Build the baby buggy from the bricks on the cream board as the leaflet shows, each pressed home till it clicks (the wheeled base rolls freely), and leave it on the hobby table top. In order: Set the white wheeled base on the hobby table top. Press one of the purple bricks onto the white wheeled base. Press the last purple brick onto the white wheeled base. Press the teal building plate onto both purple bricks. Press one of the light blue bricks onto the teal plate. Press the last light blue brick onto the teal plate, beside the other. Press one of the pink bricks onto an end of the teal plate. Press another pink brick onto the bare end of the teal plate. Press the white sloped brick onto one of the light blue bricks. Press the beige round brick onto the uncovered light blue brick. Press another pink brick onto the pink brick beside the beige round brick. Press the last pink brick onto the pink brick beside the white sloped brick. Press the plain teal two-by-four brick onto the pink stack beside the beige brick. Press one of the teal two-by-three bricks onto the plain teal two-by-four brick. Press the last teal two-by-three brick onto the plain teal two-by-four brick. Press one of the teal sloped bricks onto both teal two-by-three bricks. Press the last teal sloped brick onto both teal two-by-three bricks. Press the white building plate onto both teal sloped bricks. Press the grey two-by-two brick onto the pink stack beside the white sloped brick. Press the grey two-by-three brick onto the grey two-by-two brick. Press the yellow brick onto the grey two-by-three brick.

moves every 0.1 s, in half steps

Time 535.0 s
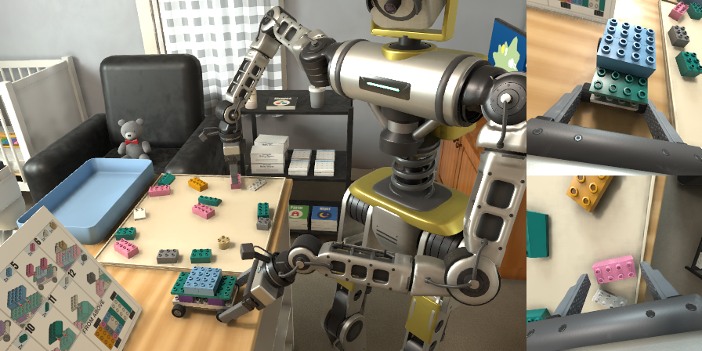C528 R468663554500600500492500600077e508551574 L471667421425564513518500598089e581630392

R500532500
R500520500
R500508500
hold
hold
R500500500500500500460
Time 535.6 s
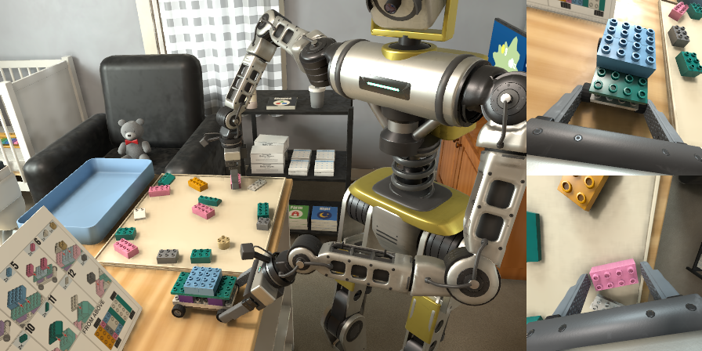C528 R468667554500600500492500600077e505553573 L471667421425564513518500598089e581630392

R500500500500500500460
R500500500500500500460
R500500500500500500490
R499498496500500500490
R499482485500502500490
R501466468500504500500
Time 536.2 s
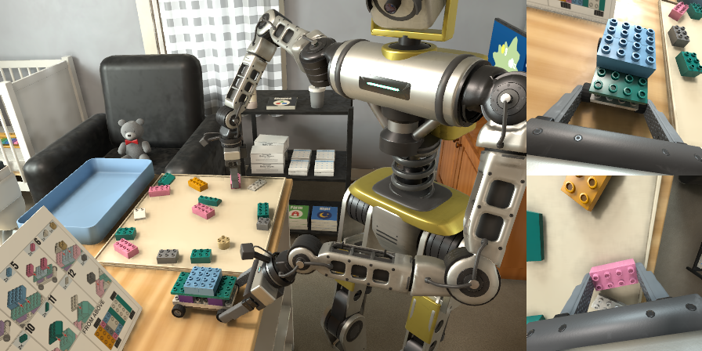C528 R468665553500600500493500600062e505552573 L471667421425564513518500598089e581630392

R501462440500504500500
R501468416500504500500e498506501
R500478402499506498500
R499484398499506498500
R502486395500506500500
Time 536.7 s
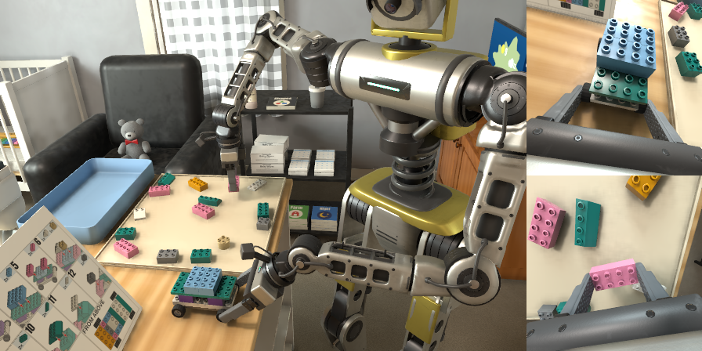C528 R468658531500600500498500600062e502554572 L471667421425564513518500598089e581630392

R502486395498506501500
R502486395498506501500
R500486396500506500500
R502486395500506500500
R502486395500506500500
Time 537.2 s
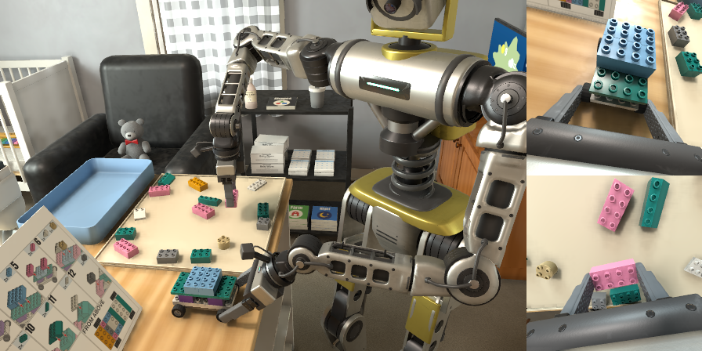C528 R469654503500600500503500600062e486563563 L471667421425564513518500598089e581630392

R503486397500506500500
R503486397499506498500
R500486396497506499500
R500486396498506501500e440524411
R503486397500506500500e444518405
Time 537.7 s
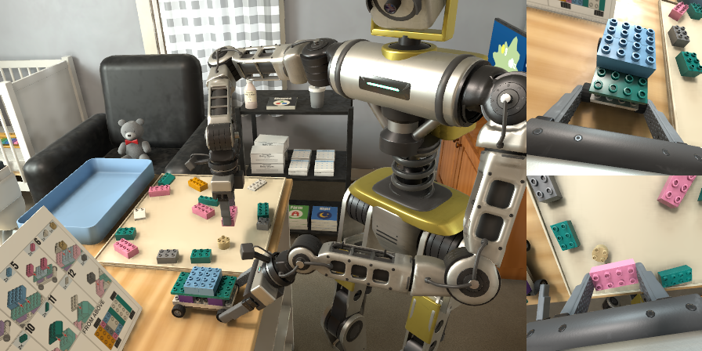C528 R470650475500600500509500600062e469571544 L471667421425564513518500598089e581630392

R501486397500506500500e452516405
R502488395500506500500e460516402
R502486395500506500500
R502486395500506500500
R500488396498506501500
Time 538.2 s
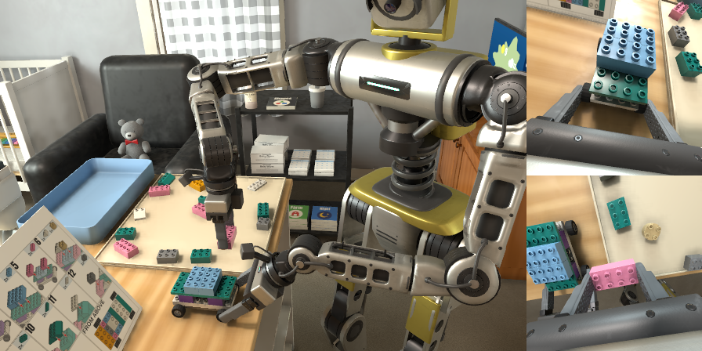C528 R470646447500600500514499599062e459575517 L471667421425564513518500598089e581630392

R503494397498506501500
R501500399
R501506410500504500500
R501510427500504500500
R502508459
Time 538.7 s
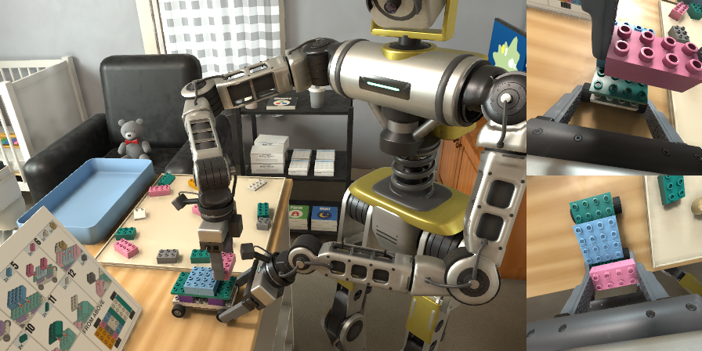C528 R471646423500600501519499598062e459579493 L471667421425564513518500598089e581630392

hold
R498500501
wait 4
R498500501
hold
hold
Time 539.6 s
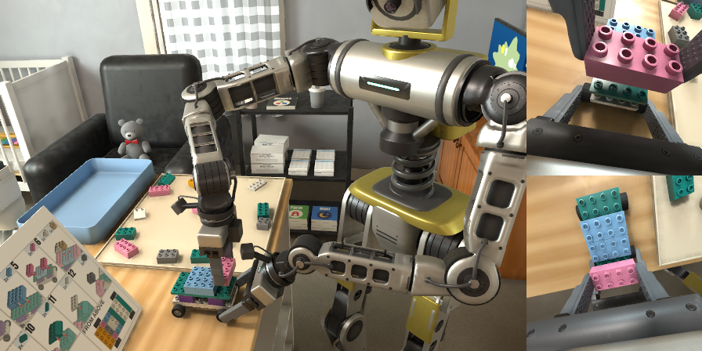C528 R471647421500600500519500598062e460579491 L471667421425564513518500598089e581630392

hold
R498518501
R498534501
R498534501
R498522501
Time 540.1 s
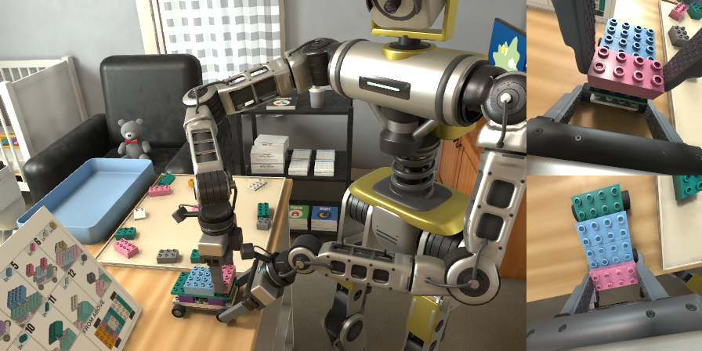C528 R470652421500600500519500598062e460581491 L471667421425564513518500598089e581630392

R498514501
R498510501
R498512501
R498516501e501500496
R498524501
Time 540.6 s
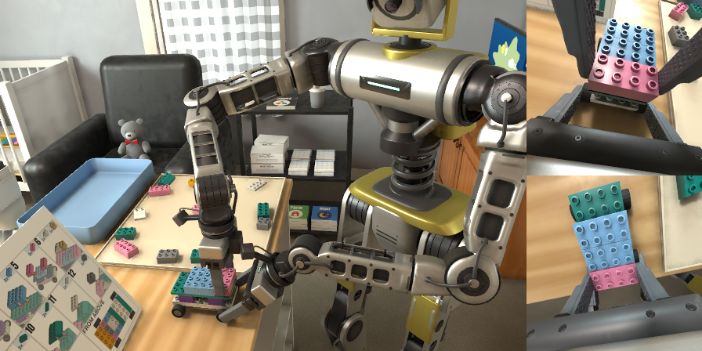C528 R470654421500600500519500598062e460582491 L471667421425564513518500598089e581630392

R498532501
hold
R498528501
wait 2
R498514501
R498504501
R498500501
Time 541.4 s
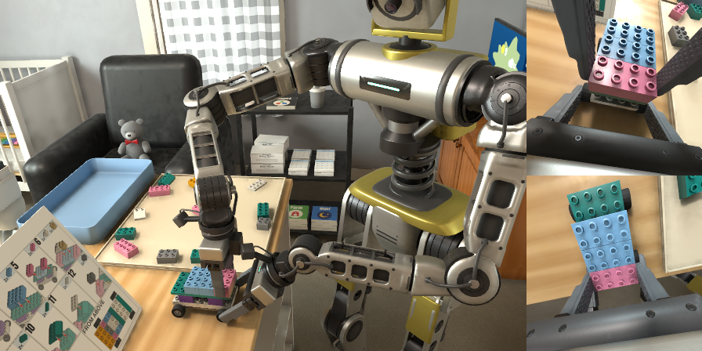C528 R470654421500600500519500598062e460582490 L471667421425564513518500598089e581630392

R498500501500500500514
hold
hold
hold
R500496500
R501476502
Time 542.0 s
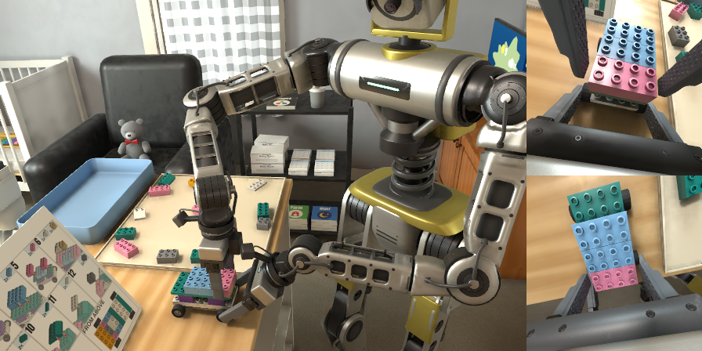C528 R470654421500600500519500598076e460582491 L471667421425564513518500598089e581630392

R497458510
R490462536500490500500
R482480566500478500500
R477494587500470500500
R476500592500466500500
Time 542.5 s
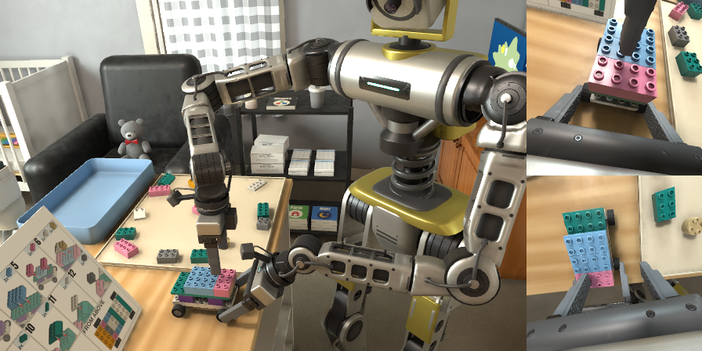C528 R467647434500600500506500600076e458577504 L471667421425564513518500598089e581630392

R476506592500468500500
R476510592502470499500
R476514596502470499500
R473518600500468500500
R473520601500466500500
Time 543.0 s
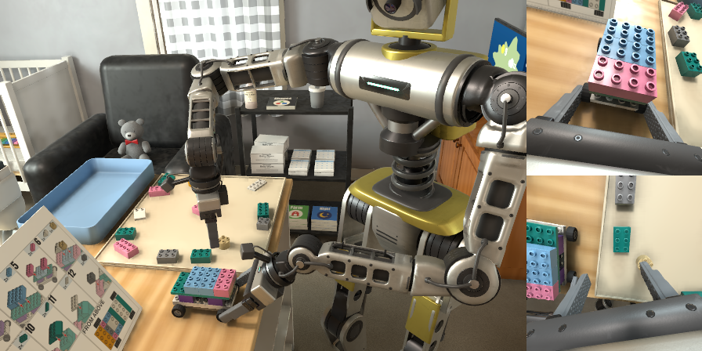C528 R460649459500600500476500597076e462574528 L471667421425564513518500598089e581630392

R474518603500466500500
R474518603500466500500
R471518602502466499500
R473520601502464499500
R473518601500464500500
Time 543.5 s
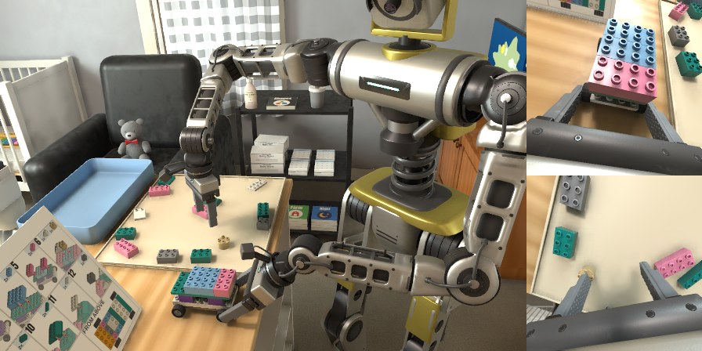C528 R453654486500600500447500585076e472569549 L471667421425564513518500598089e581630392

R473518601500466500500
R473516600500468500500
R477516587500470500500
R482512568501476502500
R490508538501486502500
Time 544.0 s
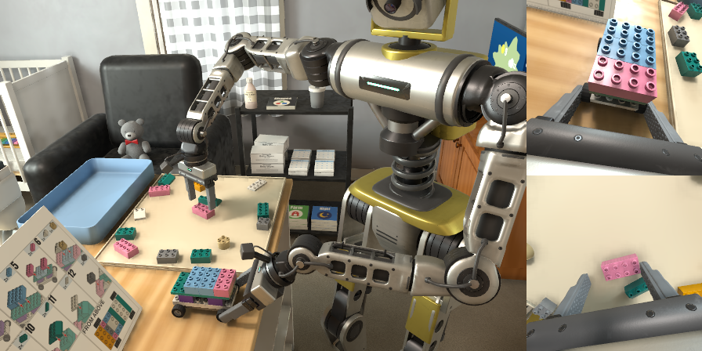C528 R447658510500600500426500567076e482565560 L471667421425564513518500598089e581630392

R496502512
hold
hold
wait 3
R499502498
hold
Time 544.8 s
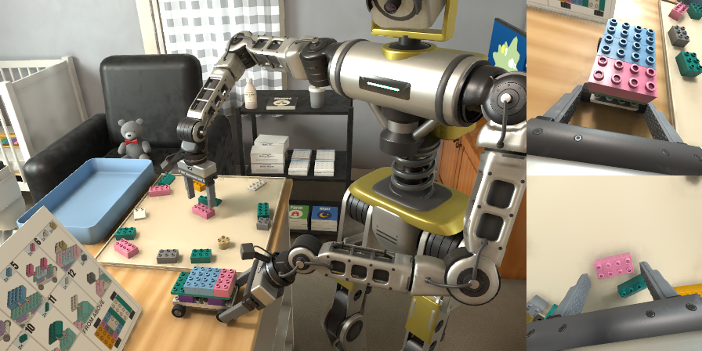C528 R446659512499600500425500566076e483564560 L471667421425564513518500598089e581630392

hold
hold
R500518500
R500536500
R500540500
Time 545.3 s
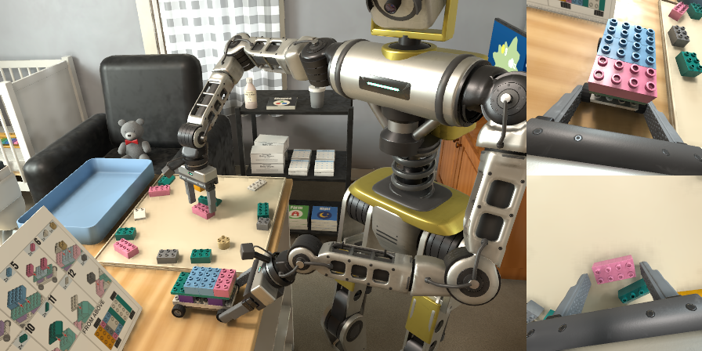C528 R446664512500600500425500566076e481565559 L471667421425564513518500598089e581630392

R500534500
R500520500
R499508498
hold
hold
R500500500501500497460
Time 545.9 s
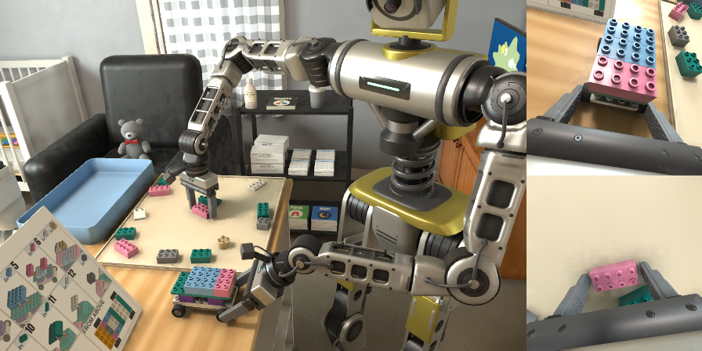C528 R446667512499600500425500566076e480567557 L471667421425564513518500598089e581630392

R500500500501500497460
R500500500500500500460
R500500500500500500490
R499498498500502500490
R498482484500508500490
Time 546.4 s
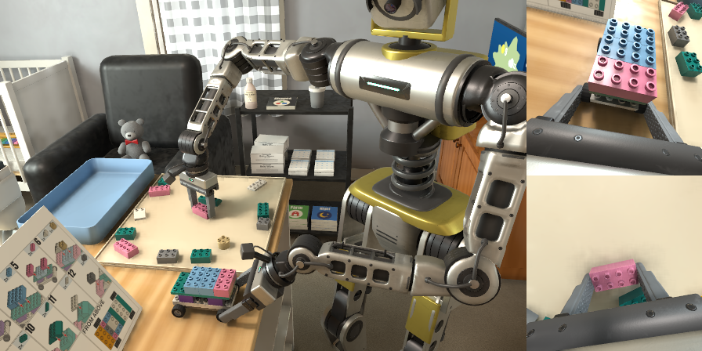C528 R447667512500600500425500566062e479567557 L471667421425564513518500598089e581630392

R498464467500516500500
R498458443500526500500
R501464421500532500500
R499470404500534500500e461512457
R499476398500534500500e453512443
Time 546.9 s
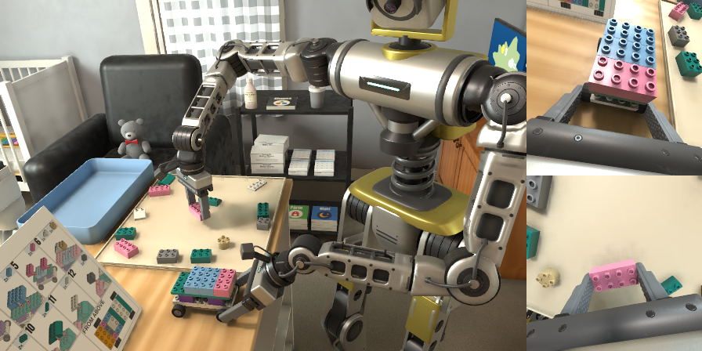C528 R447658495500600500442500582062e475569552 L471667421425564513518500598089e581630392

R498478396500536500500e453512436
R500478396500536500500e455512429
R500478396500536500500
R500478396500534500500
R500478396498534501500
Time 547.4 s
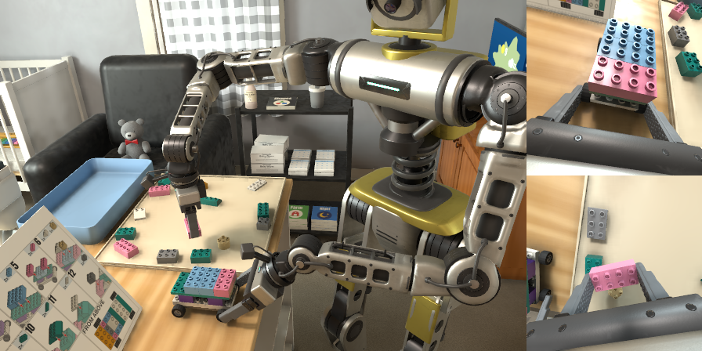C528 R447652467500600500471500596062e463572532 L471667421425564513518500598089e581630392

R498478396498536501500
R498480403500534500500
R500482408500530500500
R500486406500530500500
R499492404500532500500
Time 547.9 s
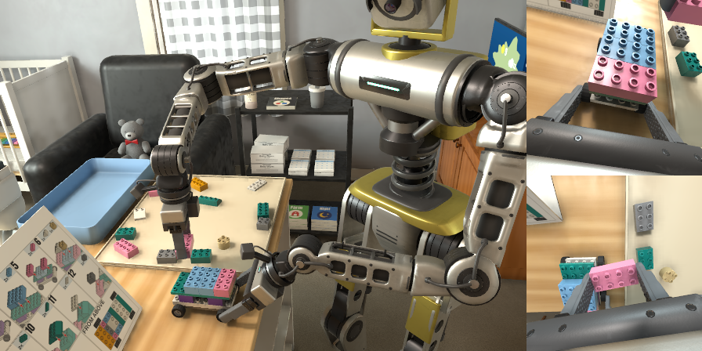C528 R447647441500600500501500600062e458574510 L471667421425564513518500598089e581630392

R499500411498530501500e499504415
R499506428498524501500
R499506458500514500500
hold
hold
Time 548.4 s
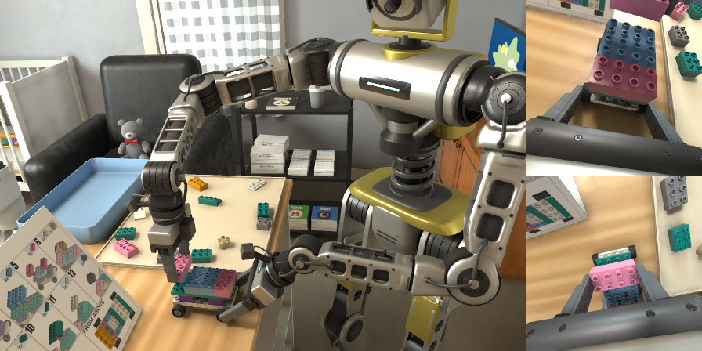C528 R447647426500600500519500598062e458575495 L471667421425564513518500598089e581630392

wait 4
R498500501
hold
hold
hold
R500520500
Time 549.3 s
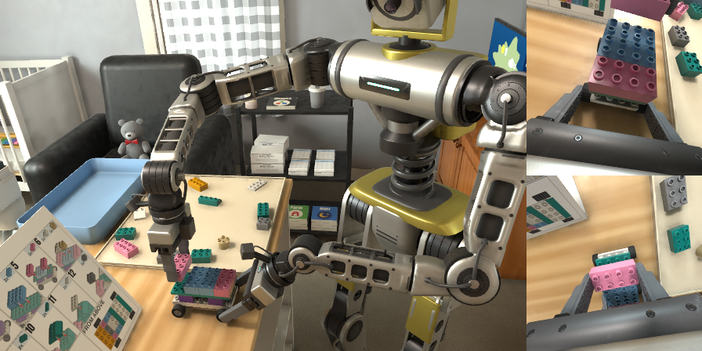C528 R447647426500600500519500598062e458575495 L471667421425564513518500598089e581630392

R500536500
R500534500
R500520500
R502512499
R500510500
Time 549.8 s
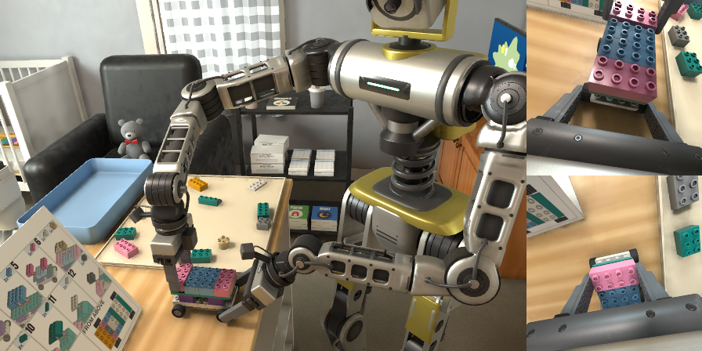C528 R447654426500600500519500598062e459579494 L471667421425564513518500598089e581630392

R500512500
R498518501
R498526501
R499532503
R499530503
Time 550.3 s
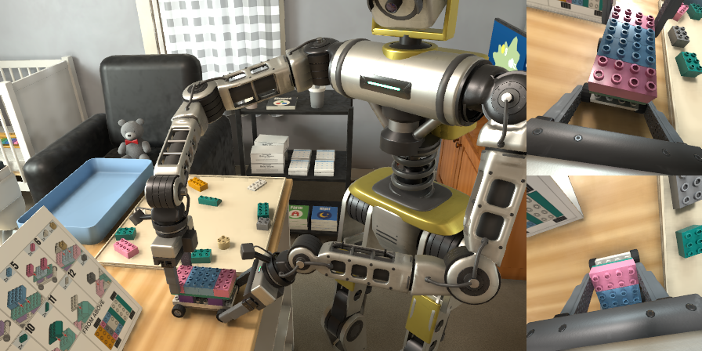C528 R447655426500600500519500598062e459579493 L471667421424564513517500598089e581630392

hold
hold
R499514503
R498504501
R500500500
R500500500500502500514
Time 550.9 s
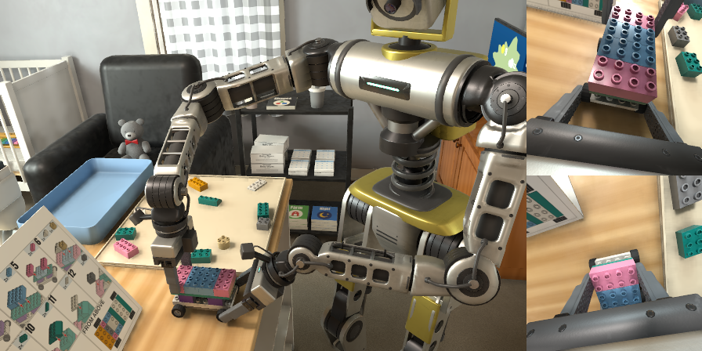C528 R447655426500600500519500598065e459579494 L471667421425564513517500598089e581630392

hold
R498500501500500500500
hold
R500496500
R500474500
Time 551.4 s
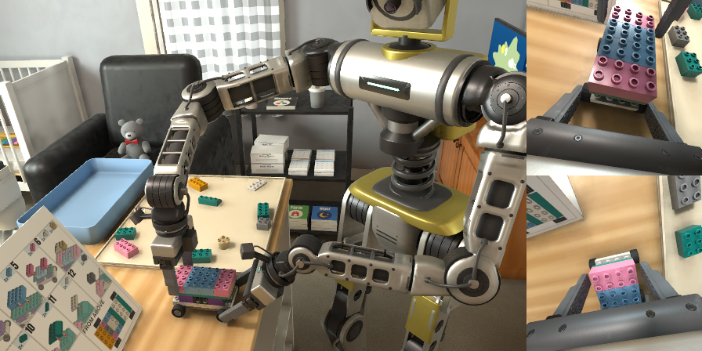C528 R447654426500600500519500598076e459579494 L471667421425564513517500598089e581630392

R496454506500496500500
R484460531500480500500
R467480561500462500466
R456498582500448500500
R450506591500440500500
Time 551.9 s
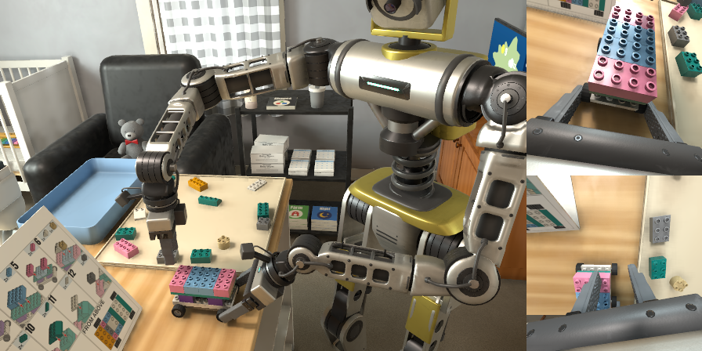C528 R439647440500600500489500599042e458575505 L471667421425564513518500598089e581630392

R450512595500438500500
R448514598502436499500
R448516598502436499500
R448516596500436500500
R448516596500436500500
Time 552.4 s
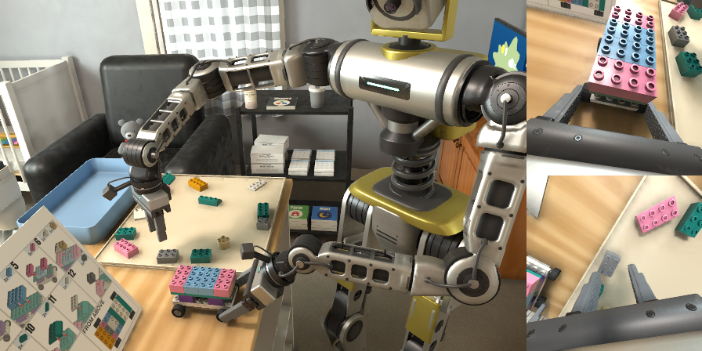C528 R426651465500600500437500577042e460574523 L471667421425564513518500598089e581630392

R448516596500434500500
R448516596500434500500e511492536
R448516598500436500500
R448514596500436500500
R448516596500436500500
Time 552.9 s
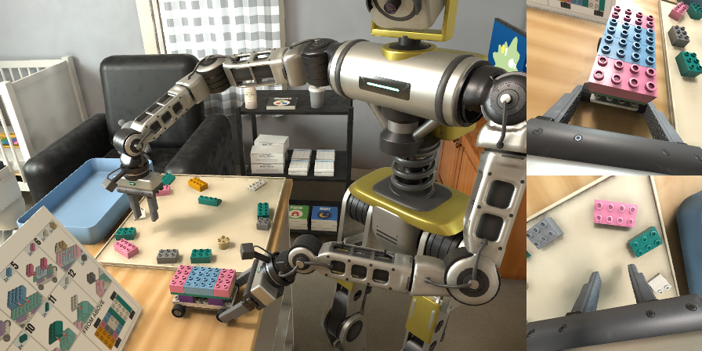C528 R412655491500600500404500529042e463573533 L471667421425564513518500598089e581630392

R448516596500436500500
R451516593501436502500
R458514582501444502500
R464510564500456500500
R480506537500474500500
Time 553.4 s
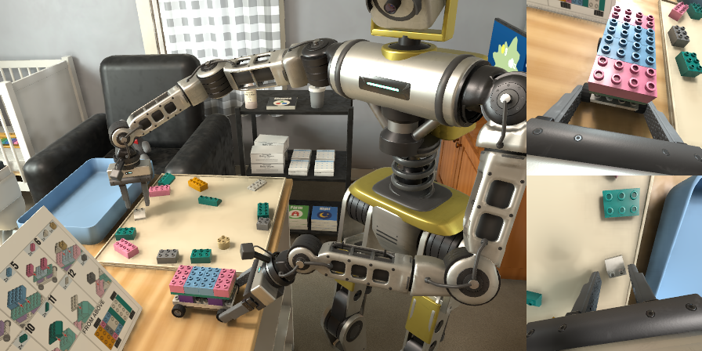C528 R400659512500600500402500482042e464576533 L471667421425564513518500598089e581630392

hold
hold
hold
hold
R499518498
R499534498
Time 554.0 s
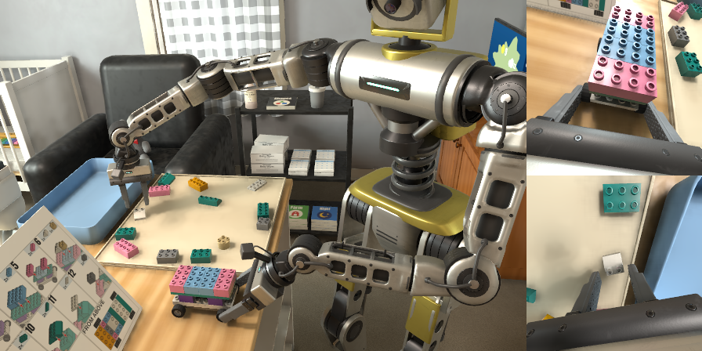C528 R400660513500600500402500480042e464577532 L471667421425564513518500598089e581630392

R501538497
R500532500
R500520500
R500508500500500500460
R499502498500500500460
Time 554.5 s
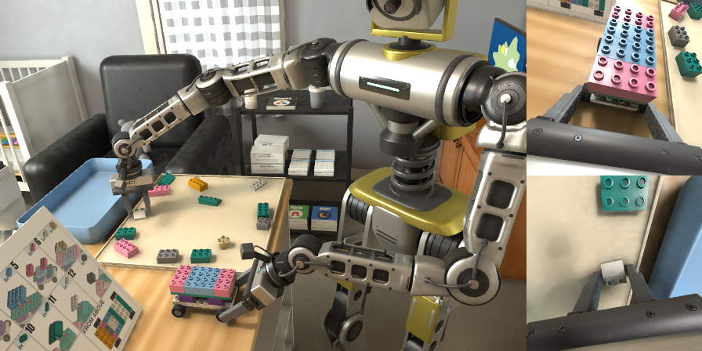C528 R400667513500600500402500480031e463581529 L471667421425564513518500598089e581630392

R499500498500500500469
hold
R499498498500502500500
R508482486500512500500
R519464470500526500500
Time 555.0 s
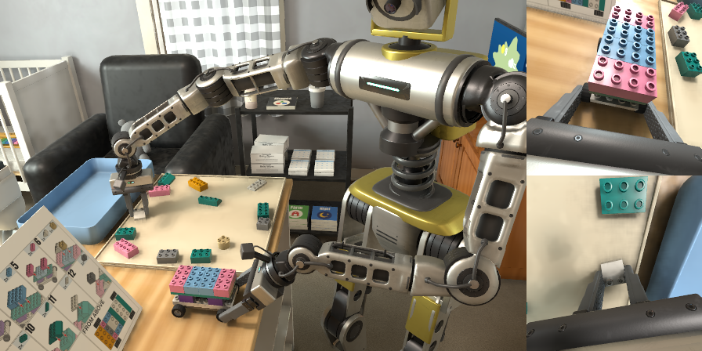C528 R401665511500600500401500484030e463580530 L471667421425564513518500598089e581630392

R534458447500544500500
R547464425500556500500
R553472412502560499500
R556478409499558498500
R557480407499558498500e494486489
